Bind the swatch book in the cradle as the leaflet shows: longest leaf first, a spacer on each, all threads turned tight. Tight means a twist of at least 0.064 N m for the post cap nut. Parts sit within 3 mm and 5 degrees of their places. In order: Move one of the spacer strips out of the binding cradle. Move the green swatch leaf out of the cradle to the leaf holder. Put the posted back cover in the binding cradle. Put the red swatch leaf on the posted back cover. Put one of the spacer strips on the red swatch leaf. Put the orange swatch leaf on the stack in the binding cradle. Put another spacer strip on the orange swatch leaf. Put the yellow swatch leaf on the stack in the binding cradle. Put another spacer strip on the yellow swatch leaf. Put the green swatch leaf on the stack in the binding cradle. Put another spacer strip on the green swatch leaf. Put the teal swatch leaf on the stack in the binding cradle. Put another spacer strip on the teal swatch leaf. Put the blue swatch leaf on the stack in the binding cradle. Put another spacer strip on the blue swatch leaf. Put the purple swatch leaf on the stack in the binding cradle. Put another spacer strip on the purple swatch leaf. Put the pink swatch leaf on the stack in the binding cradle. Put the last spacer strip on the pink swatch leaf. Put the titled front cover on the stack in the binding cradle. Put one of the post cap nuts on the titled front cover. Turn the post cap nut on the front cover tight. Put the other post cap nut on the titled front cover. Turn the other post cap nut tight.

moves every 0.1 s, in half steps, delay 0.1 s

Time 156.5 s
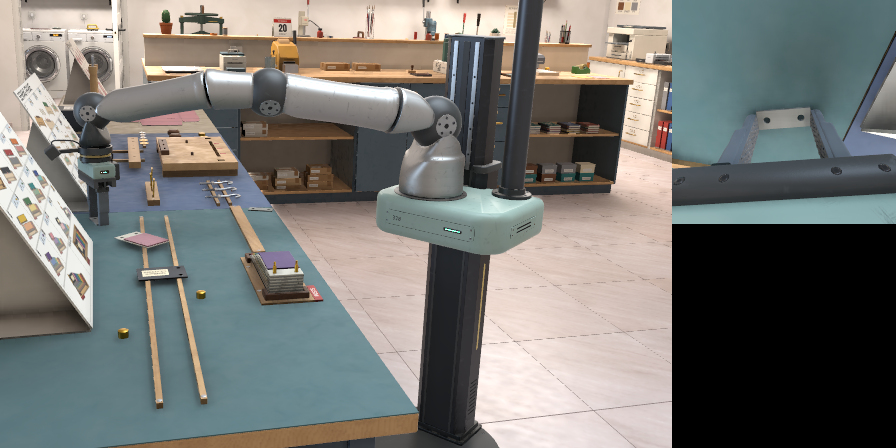C516 R379618645500600500445500584055e468548651

hold
R500500500500500500495
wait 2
R503480497500498500500
R512462490500494500500
R541458462500486500500
R569468433500478500500
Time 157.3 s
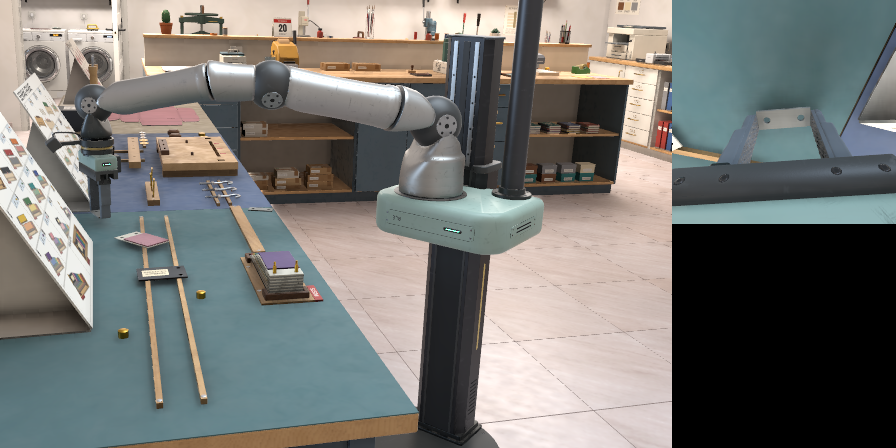C516 R381613644500600500442500582055e470544649

R587476417501472501500
R593486417501470499500
R594490413501468499500
R594492413501468499500
R594492413499468499500
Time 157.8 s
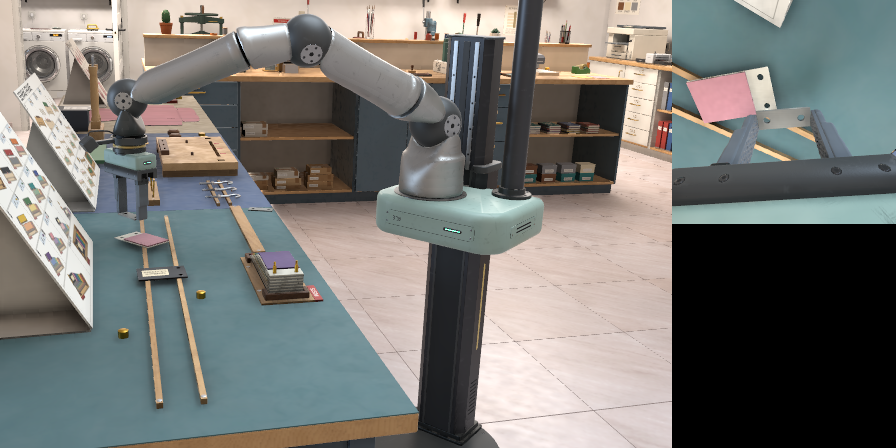C516 R405608620499600500422500562055e488520630

R592490414499468499500
R592490414500470500500
R592490411501470499500
R592492411500468497500
R591492413499468499500
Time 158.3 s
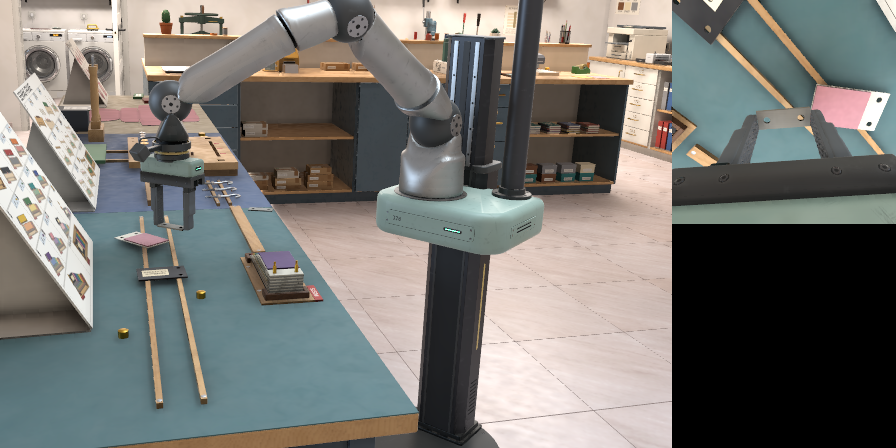C516 R431606596500600500407500536055e507507620

R592490414500470500500
R594490413500470500500
R594492413499468499500
R592490411499468499500
R591492413500470500500
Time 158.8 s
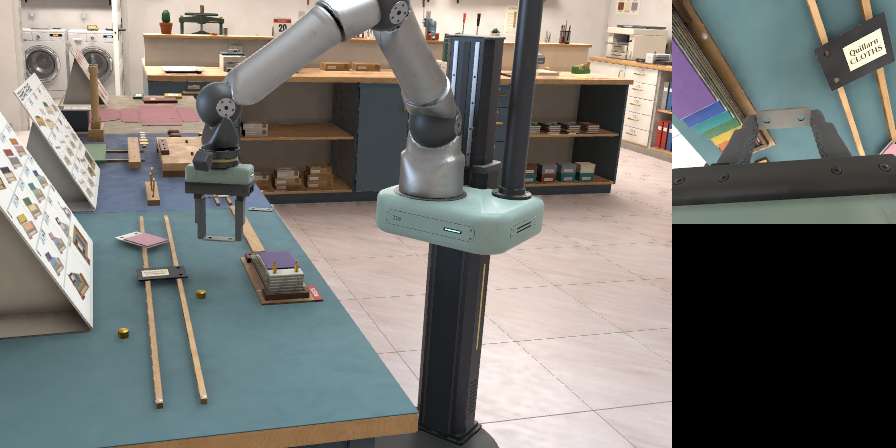C516 R456603572501600499400501507055e522501614

R592492414500470500500
R591490416499470499500
R583490421499472499500
R563496439500478500500
R541498459499486501500
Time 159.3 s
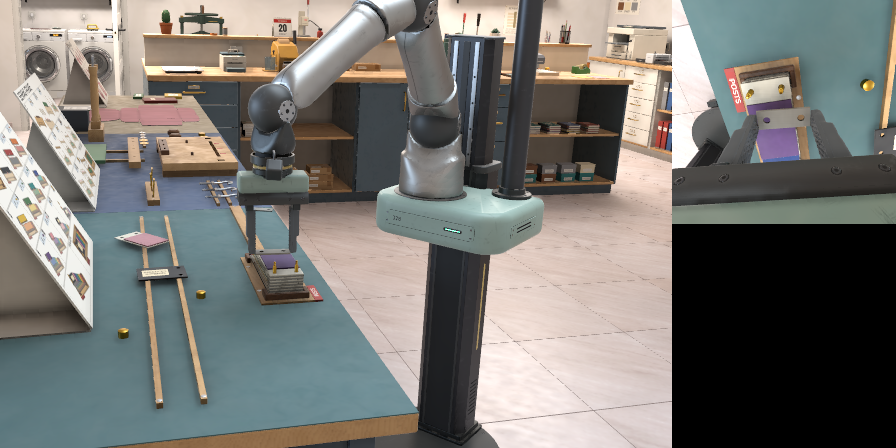C516 R480601549501600499402501479055e534501609

R521498481499492499500
hold
R499500501500500500500
hold
R500502500
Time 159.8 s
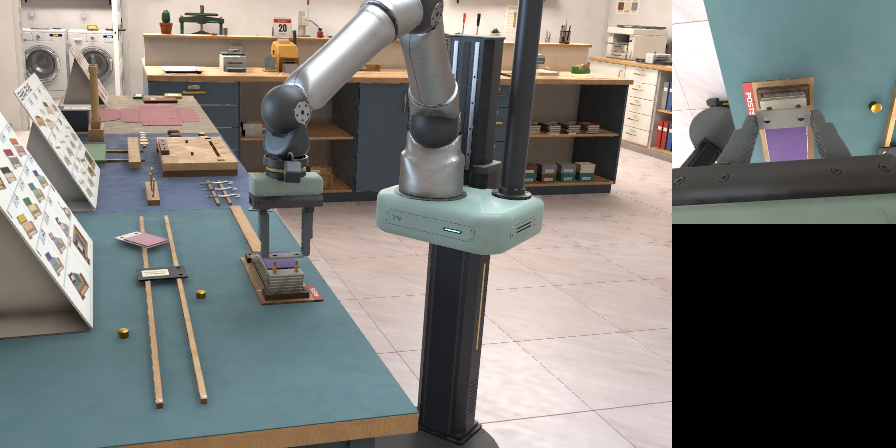C516 R484600545501600498403501474055e537502607

R499508499
R500514500
R500518500
R500520500
R500520500501500501500
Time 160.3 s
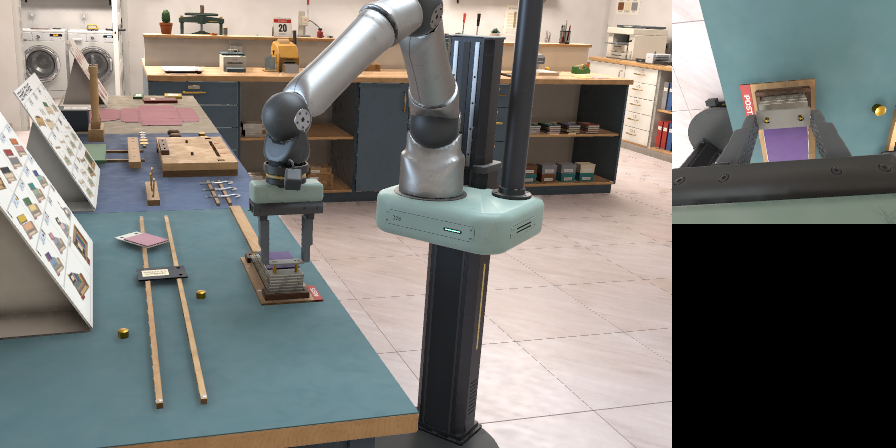C516 R484604545501600499403501474055e536503606

R500518500
R500512500500500500500
R500504500500500500510
hold
R500500500
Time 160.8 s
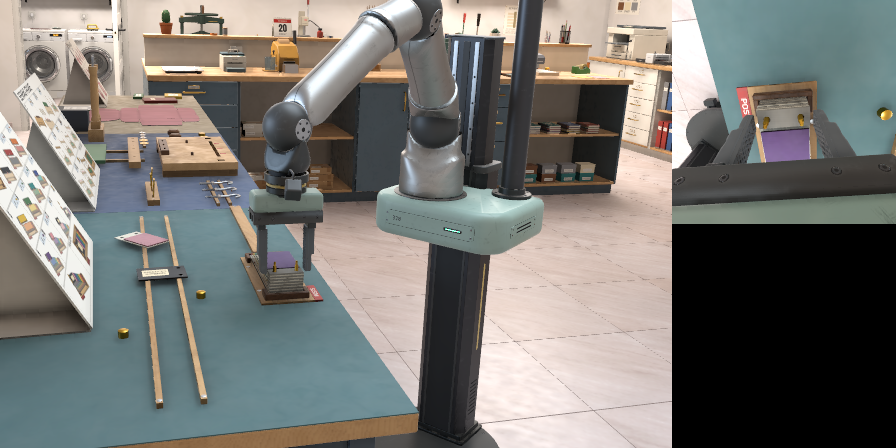C516 R484607545500600499403500474065e536505605

hold
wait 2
R494484506500498500500
R483472515500496500500
R456478538500488500500
R428492561500482500500
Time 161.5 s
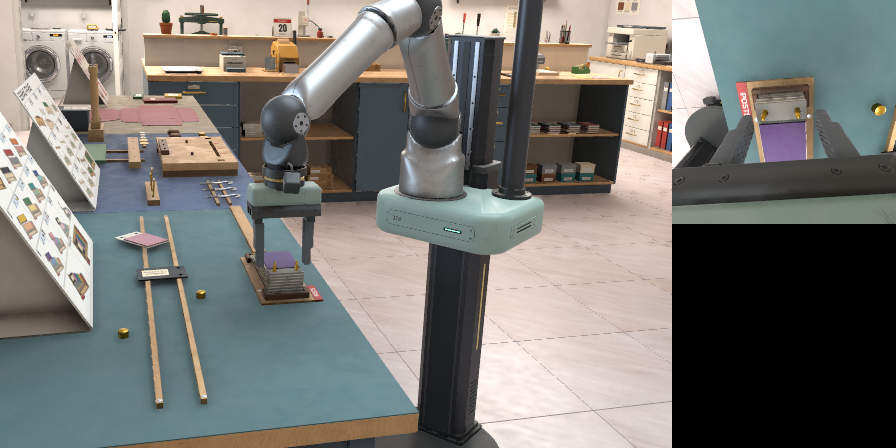C516 R482604547500600499404500473065e536503607

R413502574500478500500
R410508577500476500500
R410510577500476500500
R407510577499476501500
R407510577499476501500
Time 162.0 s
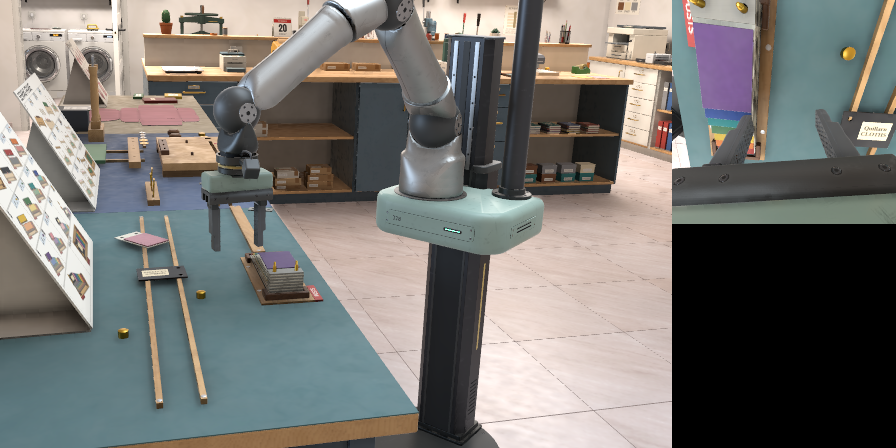C516 R460604566500600499411500453065e522501615

R410510577501476501500
R409510579501476501500
R409510579499476501500
R409512579499476501500
R409512576500476503500
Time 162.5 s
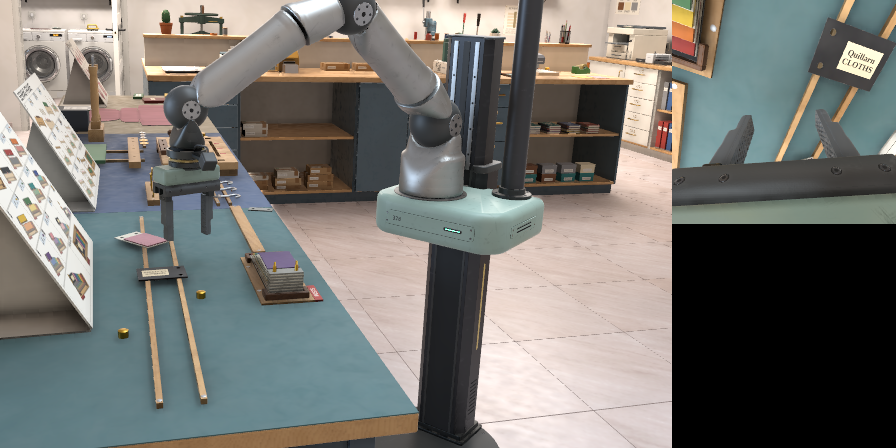C516 R435607588499600499425499434065e506504624

R411510573501478501500
R420508570500480500500
R439506553499484501500
R461504535500490503500
R483502515
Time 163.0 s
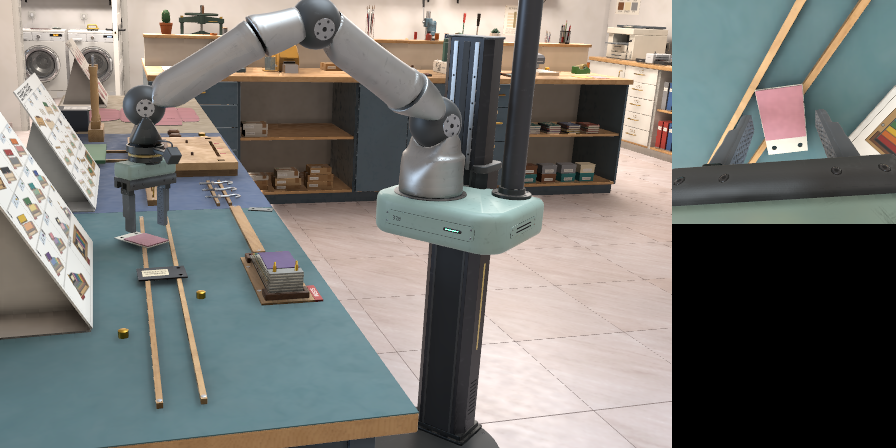C516 R412609607499600498439498420065e491512634

R494502503500498500500
hold
R500500500
R500502500
R501514499501500499500
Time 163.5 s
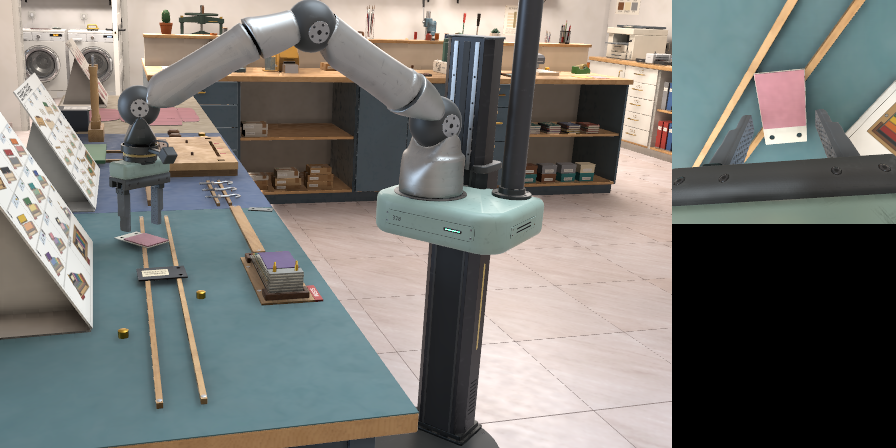C516 R410610609498600498442498419065e489513635

R501526499503498497500
R501532499503498497500
R500528500
R500516500
R500506500
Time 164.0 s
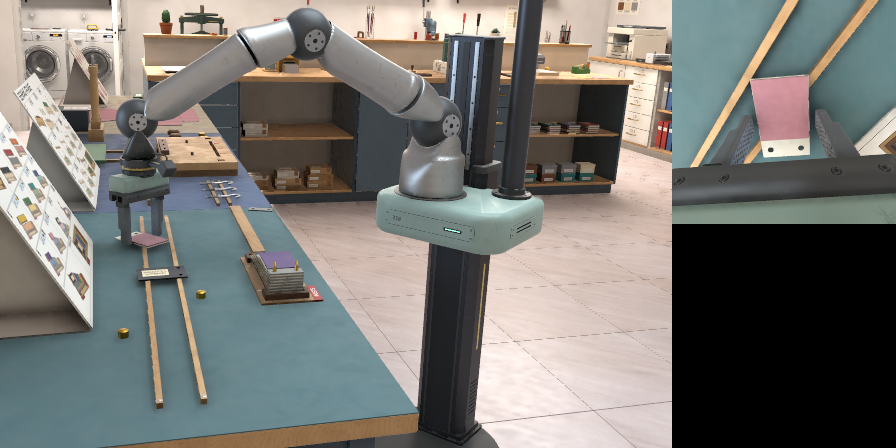C516 R410616609500600500442500418065e488517634

hold
R500500500500500500486
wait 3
R500500500500500500495
hold
hold
R504480498500496500500
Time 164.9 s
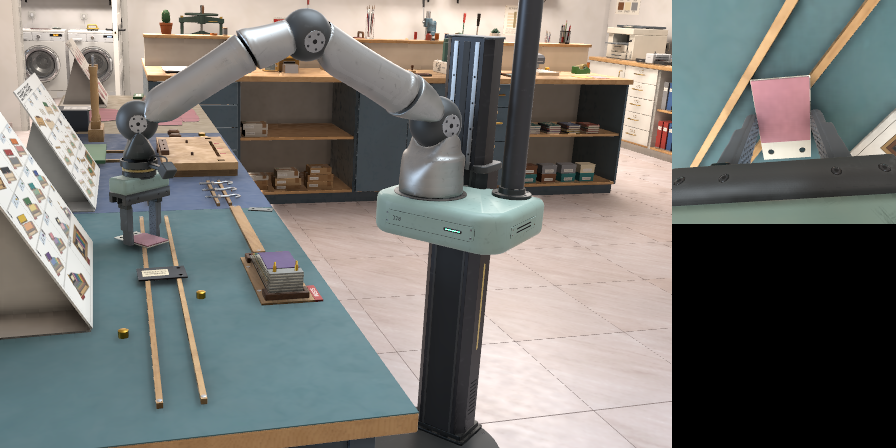C516 R410617609500600500442500418055e487517633

R512462490500488500500
R540458469500462500500
R566466447500434500500
R582476437501420501500
R587486434503414500500
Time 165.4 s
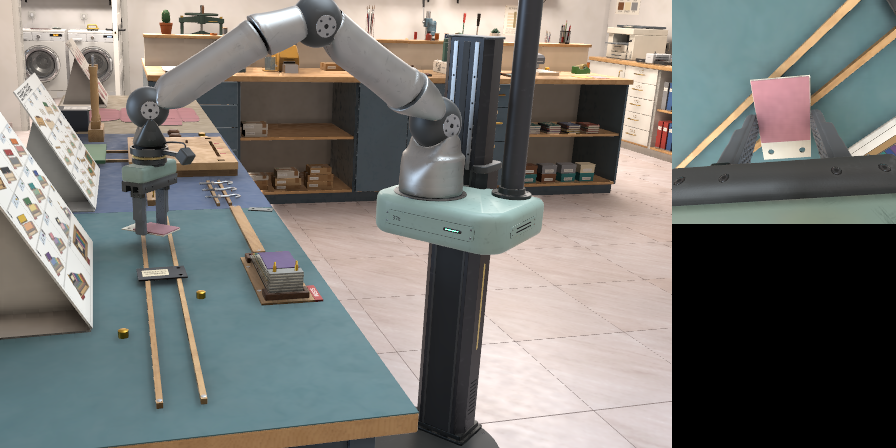C516 R419609603500600500468500405055e494509633

R589490433501414499500
R589490433501414499500
R589490433501414499500
R590490431501412499500
R589490433501412499500
